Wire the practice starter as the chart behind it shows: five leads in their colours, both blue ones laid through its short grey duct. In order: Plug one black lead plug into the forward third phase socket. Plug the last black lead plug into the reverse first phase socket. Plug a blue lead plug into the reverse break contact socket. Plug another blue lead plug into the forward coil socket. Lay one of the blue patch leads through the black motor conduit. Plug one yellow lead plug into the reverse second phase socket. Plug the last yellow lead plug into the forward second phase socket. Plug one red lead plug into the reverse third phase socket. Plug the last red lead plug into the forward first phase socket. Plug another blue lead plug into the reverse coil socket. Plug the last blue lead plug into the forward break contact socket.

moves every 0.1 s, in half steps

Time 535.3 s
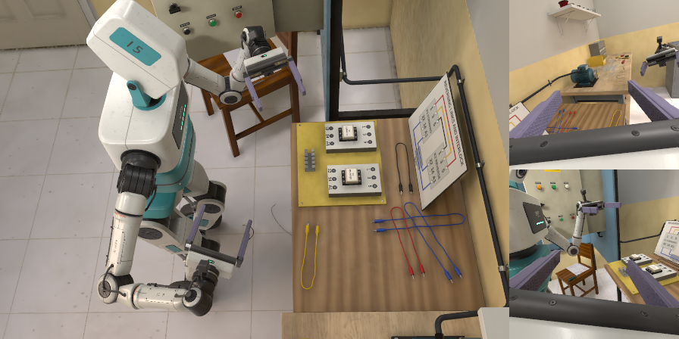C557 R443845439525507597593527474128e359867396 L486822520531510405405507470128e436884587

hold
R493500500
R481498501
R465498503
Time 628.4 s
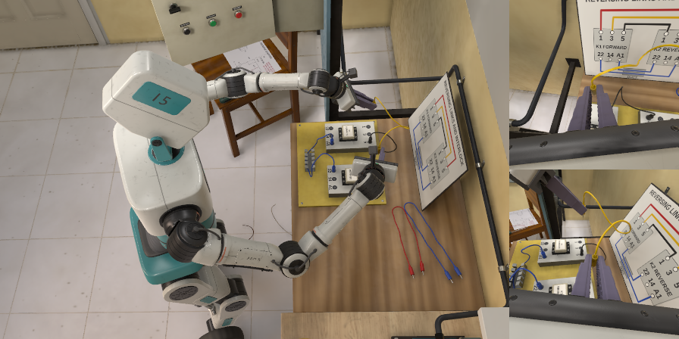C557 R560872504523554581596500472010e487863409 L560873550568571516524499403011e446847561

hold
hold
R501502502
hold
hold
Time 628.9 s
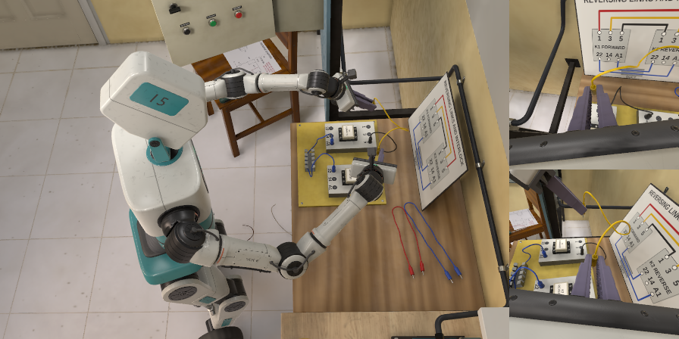C557 R559872503523554581596500472010e486863409 L560872549568571516524500403011e446846560

hold
R507508500 L507508500
R514520499 L514520499
R520538500 L517538500
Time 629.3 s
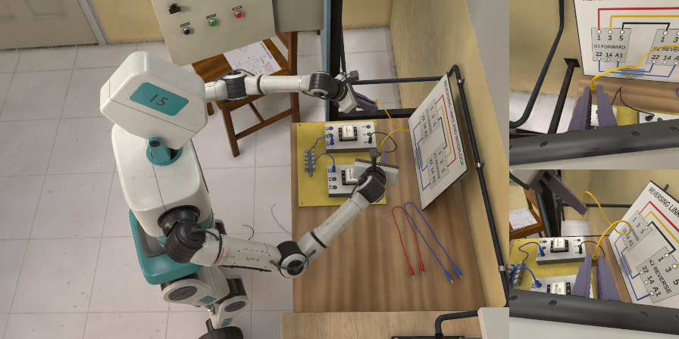C557 R562875503523554581596500472010e486863409 L562875549568571516524500403011e447847559

R518554501 L516556501e503510490
R507570502 L507572502e496514501
R494580502 L494580502
R486580501 L484580502
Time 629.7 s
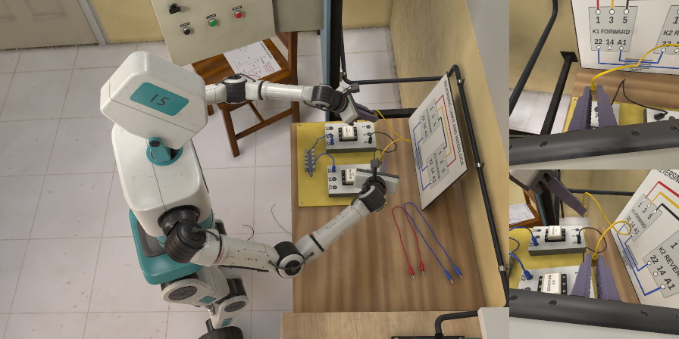C557 R562891503523554581596500472010e484866411 L563892549568571516524500403011e445850559

R483574500 L483574500
R486560501 L486560501
R490546500 L490544500
R494528499 L497528500
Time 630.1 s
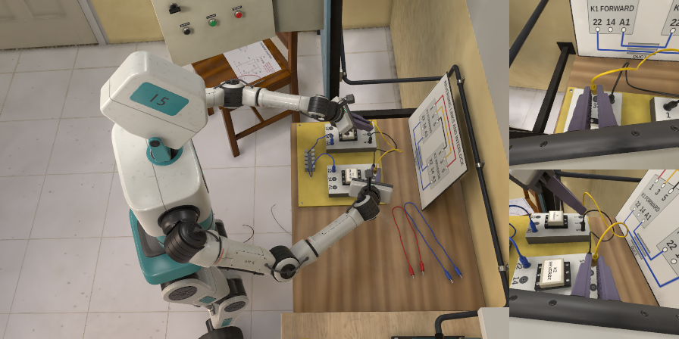C557 R559903503523554581596500472010e480872410 L560904549568571516524500403011e442857559

R497514500 L498516501
R500506500
L500500500
hold
hold
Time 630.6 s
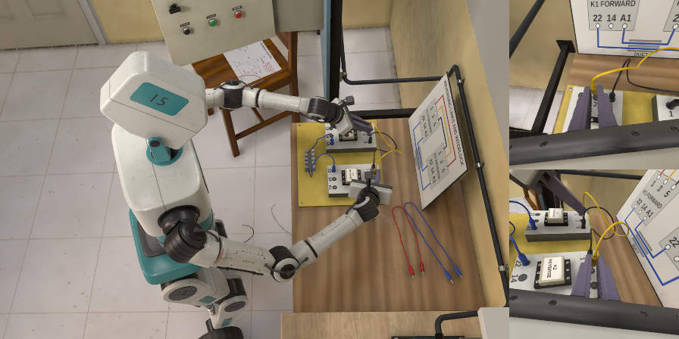C557 R559904503523554581596500472010e479872410 L560905549568571516524500403011e441858559

hold
hold
L499498498
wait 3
R500502500 L500502500
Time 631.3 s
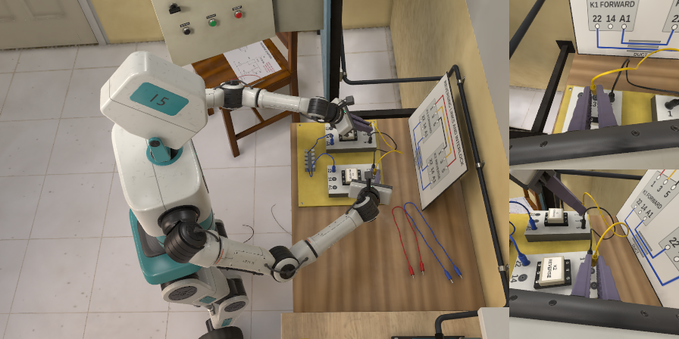C557 R559904503523554581596500472010e479872410 L560905549568571516524500403011e441858559

R500506500 L498506501
R498510501 L497512500
R497512500 L497514500
R499516498 L500516500
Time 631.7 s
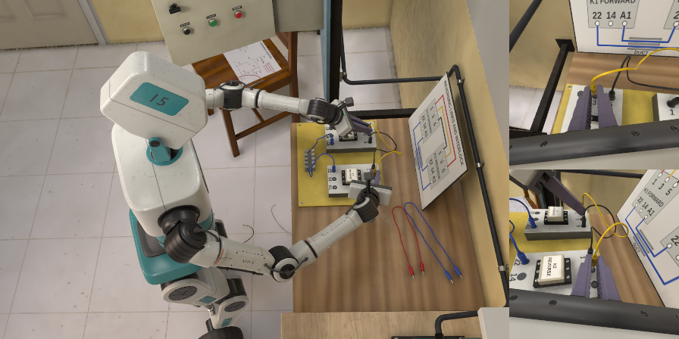C557 R559906503523554581596500472010e479873410 L559907549568571516524500403011e441859559

R500516500 L500516500
R500514500 L499514498
R500512500 L500512500
L500512500
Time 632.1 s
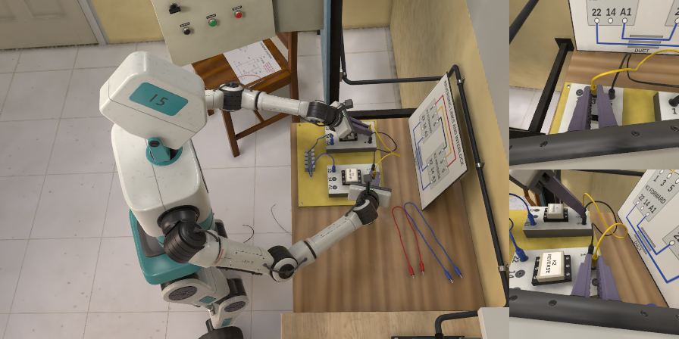C557 R559908503524554581596500472010e478873411 L559909549569571516523500403011e441860558

hold
hold
hold
L497516500
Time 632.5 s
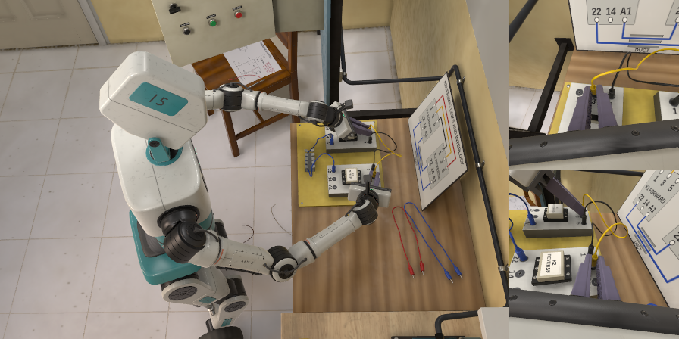C557 R559908503524554581596500472010e478873411 L559909549569571516523500403011e441860558

L497524500
L494530499
L492536499500500503500
L493538500
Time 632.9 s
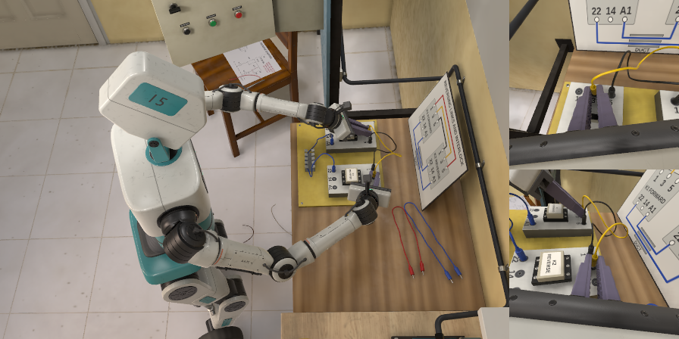C557 R559908503524554581596500472010e478873411 L559910549571569517523500403011e440861558

L494538499
hold
L496530501
R502516499 L496524501
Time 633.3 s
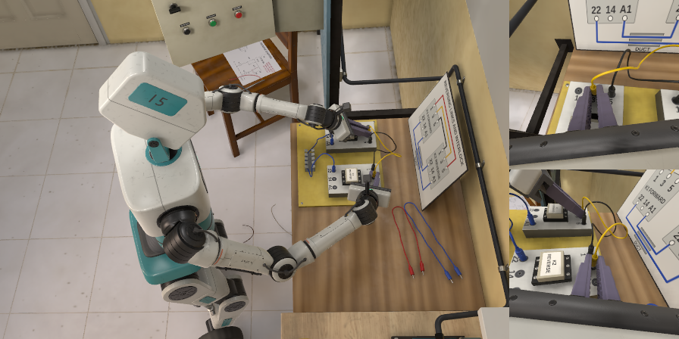C557 R559908503524554581596500472010e478873411 L559911549571569517523500403011e440861558

R500524497 L498516501
R498532494 L498506501
R499538491498500501500 L500500500
R499540491 L500498500
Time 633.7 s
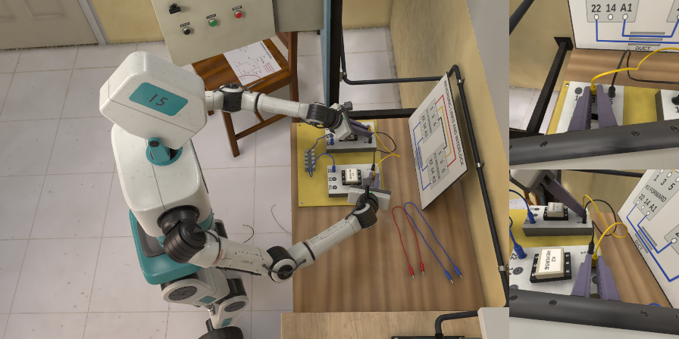C557 R559910503524551583596500473011e477874411 L559911549569570516523500403011e441861558

R500536493
hold
R499532496
R499526496
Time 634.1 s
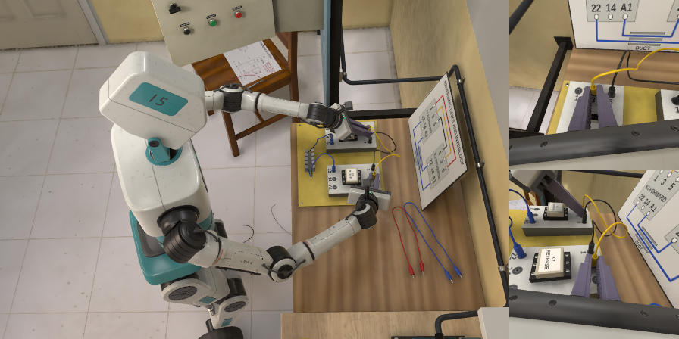C557 R559910503524551583596500473010e477875411 L559911549569571517523500403011e441860557

R500516497
R500506497e502500506
R500498500
R500496500
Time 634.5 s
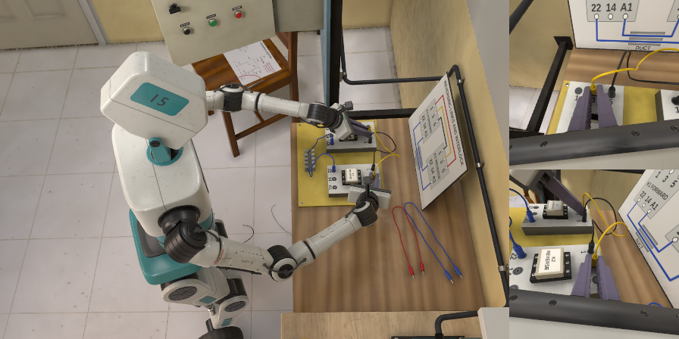C557 R559910503523554581596500472010e477875412 L559911549569571516523500403011e441861558

hold
hold
R500496500500500500511 L500498500500500500510
hold
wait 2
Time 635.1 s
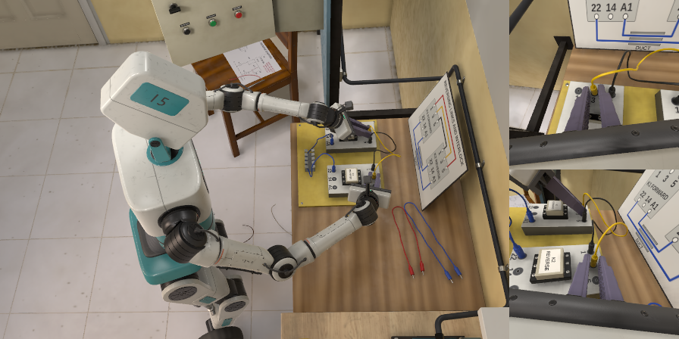C557 R559910503523554581596500472021e478874412 L560911549569571516523500403021e441860558

hold
hold
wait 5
L498502501
hold
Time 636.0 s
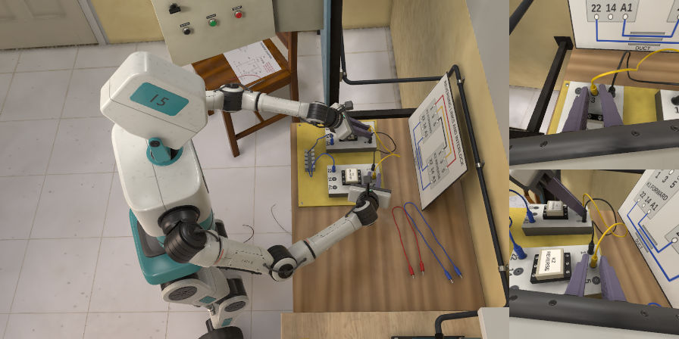C557 R559910503523554581596500472021e478874412 L559911549569571516523500403021e441860558

hold
hold
R498492494 L494492499
R495484484 L488482497
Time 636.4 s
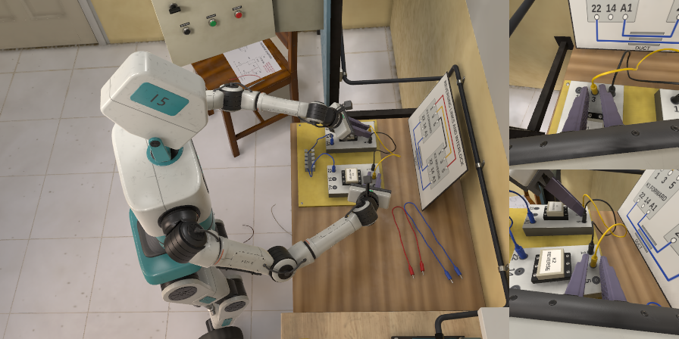C557 R559909502523554581596500472021e478874411 L558910549569571516524500403021e440860558

R492466471 L478464494
R490448465 L472446493
R490430465 L471428494
R492418471 L475420496
